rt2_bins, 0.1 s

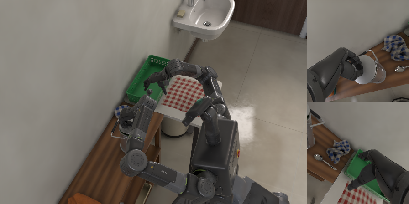R 456 -329 173, 0 0 -100, 100 0 0, 96, tips 15 -12 123, 21 106 124, 4 106 125, -13 107 122, -28 104 102. L 508 -48 201, 0 0 -100, -100 -4 0, 17, tips 15 -29 124, 21 -61 126, 4 -59 125, -12 -54 122, -28 -56 109. Base. Camera 34 998 1656, 21 -63 -75, -95 -31 -1

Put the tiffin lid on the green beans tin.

0 128 128 128 128 128 128 0 128 128 128 128 128 128 128 128 128 128 128 128 128 128 128 129 129 126 128 128 128 250 128 128 128 128 128 128 128 128 128 128 128 128 128 128 128 128 128 128
